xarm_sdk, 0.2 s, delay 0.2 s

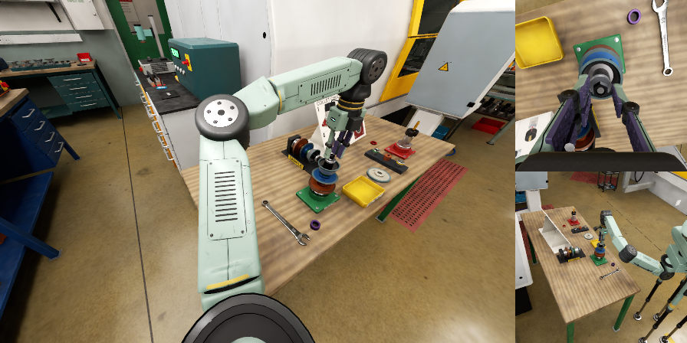R 677 -313 229, 0 0 -100, -22 98 0, 29. Base. Head -7 41. Camera 240 -10 556, 75 -9 -66, -12 -99 0
arm.set_servo_cartesian([676.9, -312.9, 229.5, 179.9, 0.2, -167.4])
arm.set_gripper_position(208)
base.move(0.0, 0.0, 0.0)
head.move(-6.7, 41.2)

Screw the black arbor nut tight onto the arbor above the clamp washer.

arm.set_servo_cartesian([676.9, -313.0, 229.2, 179.9, 0.2, -171.4])
arm.set_gripper_position(88)
base.move(-0.1, 0.1, 0.0)
